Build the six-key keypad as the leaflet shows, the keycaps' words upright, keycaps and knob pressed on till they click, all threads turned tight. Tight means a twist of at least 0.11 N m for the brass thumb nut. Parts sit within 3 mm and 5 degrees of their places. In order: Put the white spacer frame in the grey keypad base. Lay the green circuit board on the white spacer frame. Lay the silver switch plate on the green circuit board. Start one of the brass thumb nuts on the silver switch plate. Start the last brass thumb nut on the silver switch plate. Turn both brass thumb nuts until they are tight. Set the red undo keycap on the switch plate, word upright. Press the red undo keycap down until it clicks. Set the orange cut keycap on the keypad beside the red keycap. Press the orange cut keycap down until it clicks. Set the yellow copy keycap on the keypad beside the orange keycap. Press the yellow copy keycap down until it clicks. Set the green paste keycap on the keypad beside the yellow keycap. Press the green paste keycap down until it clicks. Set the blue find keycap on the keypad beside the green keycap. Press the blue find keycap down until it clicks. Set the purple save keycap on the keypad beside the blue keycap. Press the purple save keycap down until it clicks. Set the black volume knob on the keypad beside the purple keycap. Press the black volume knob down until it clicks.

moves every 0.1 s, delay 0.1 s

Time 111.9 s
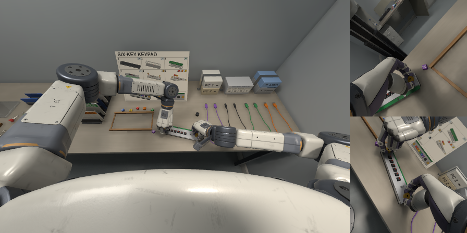C558 R529644311499600500471500596012t514533624i523560625m506560625r490543556l478542551e618591274 L483645322501600500543499590012t516467624i524440626m506441625r490457556l478458551e432560320 E500558

R499499500500520499500 L501499499500550501500
R500500500500508499500 L501499499501537501500e519490503
L501499499501522501500
R500499500t503510497i499496499m500496499 Lt498486495
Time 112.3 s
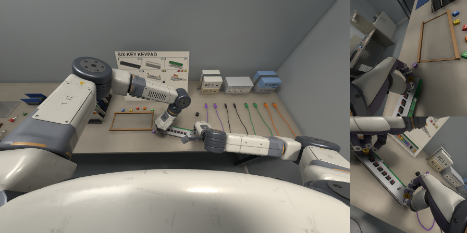C558 R530644311500600500495500600012t514533624i523560625m506560625r490543556l478542551e614596274 L484644322500600500588500548012t516467624i524440626m506441625r490457556l478458551e440556321 E500558

hold
Rt503510497
Rt503511497m500495498
Rt501506498i500497499m500498499 Lt500493498i499504499m500503499
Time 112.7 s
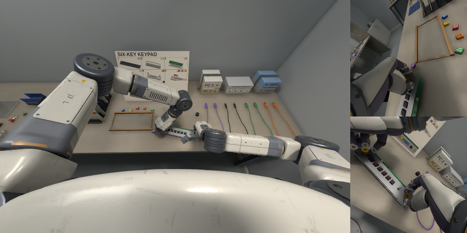C558 R529644311500600500495500600013t514533624i523560625m506560625r490543556l478542551e614596274 L484644322500600500589500545012t515467624i524440626m506440625r490457556l478458551e440556321 E500558

R499500500500499500500t499500500i500499500m500500499 L501499499500499500500t501500500i500501500m500501500
R499498500500493500500t500498500i500502500m500502500 L501498499500493500500t500502500i500498500m500498500
R500496499500484500500t500497500i500504500m500504500 L501496499500483500500t500504500i500496500m500496500
R500494499500471500500e523470498 L500494500500469500500
